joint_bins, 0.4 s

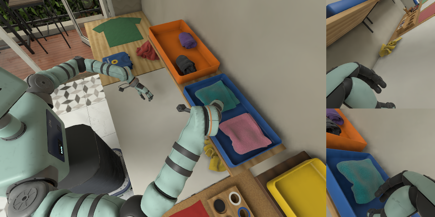R joints 97 53 -56 66 103 -77 38, 682 -176 1193, 16 13 -98, 93 33 19, 23, tips 13 23 105, 18 58 105, 3 59 105. L joints 42 59 -39 105 86 -48 10, 529 171 901, 13 -24 -96, -69 68 -26, 29, tips 12 -19 104, 18 -60 106, 3 -60 105. Torso joints 244. Base. Camera 405 -358 1696, 21 46 -86, 92 -39 1

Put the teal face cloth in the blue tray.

144 84 123 59 124 125 116 39 128 130 128 128 125 128 128 125 128 128 128 128 128 128 128 128 91 128 128 128 128 128 128 128 128 128 128 128 128 128
